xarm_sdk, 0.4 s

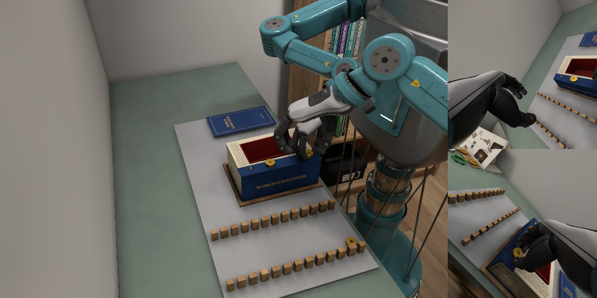R 368 55 130, 0 0 -100, 99 12 0, 20, tips 15 28 124, 25 64 126, 6 63 125. L 482 229 311, 0 0 -100, -90 43 0, 46, tips 15 -16 124, 24 -77 125, 7 -77 125. Base. Camera 756 698 748, -18 -75 -64, -96 28 -5
right.set_servo_cartesian([368.3, 55.2, 130.3, -180.0, -0.2, 96.7])
right.set_gripper_position(177)
right.move_thumb(14.8, 28.4, 124.5)
right.move_index(25.1, 63.8, 126.2)
right.move_middle(5.5, 62.8, 125.2)
left.set_servo_cartesian([482.4, 229.3, 311.1, -180.0, -0.2, -115.4])
left.set_gripper_position(406)
left.move_thumb(15.0, -16.3, 124.5)
left.move_index(23.8, -77.3, 125.1)
left.move_middle(6.8, -77.1, 125.1)
base.move(0.0, 0.0, 0.0)

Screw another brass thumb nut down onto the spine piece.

right.set_servo_cartesian([368.2, 55.6, 129.7, -179.8, -0.6, 139.6])
right.set_gripper_position(312)
right.move_thumb(14.7, 20.4, 124.5)
right.move_index(24.0, 72.2, 126.1)
right.move_middle(5.5, 73.4, 125.3)
left.set_servo_cartesian([482.3, 229.3, 311.0, -180.0, -0.2, -115.4])
left.set_gripper_position(404)
left.move_thumb(15.0, -16.6, 124.4)
left.move_middle(6.8, -77.1, 125.2)
